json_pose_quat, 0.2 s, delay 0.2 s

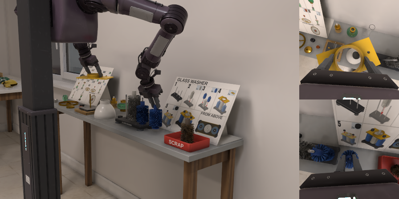R 440 -134 883, 48 11 -87, 24 -97 0, 21. L 387 367 1000, 48 8 -87, 17 -98 0, 93. Base. Camera -641 -1403 1221, 62 76 -18, 77 -63 1
{"right": {"position": [0.440, -0.134, 0.883], "rotation": [0.028, -0.960, -0.117, -0.251], "gripper": 0.021}, "left": {"position": [0.387, 0.367, 1.000], "rotation": [0.021, -0.964, -0.085, -0.250], "gripper": 0.093}, "base": [0.000, 0.000, 0.000]}

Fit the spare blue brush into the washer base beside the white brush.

{"right": {"position": [0.440, -0.132, 0.978], "gripper": 0.010}, "left": {"position": [0.386, 0.367, 1.001], "gripper": 0.078}}
